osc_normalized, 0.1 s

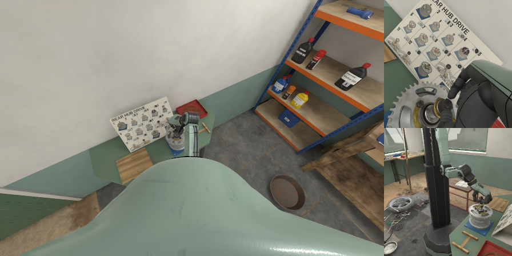R 582 76 197, 1 -1 -100, 72 70 0, 12, tips 22 34 128, 23 79 131, 8 52 89, -14 48 80. Base. Head -3 58. Camera 98 -4 992, 53 -3 -85, -5 -100 0

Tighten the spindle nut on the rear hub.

[-0.005, 0.006, -0.002, -0.001, -0.004, 0.252, 0.79, 0.000, 0.000, 0.000, 0.000, 0.000, 0.000, 0.000, 0.000, 0.000, 0.000, 0.000, 0.000, 0.000, 0.000, 0.000, 0.000, 0.000]
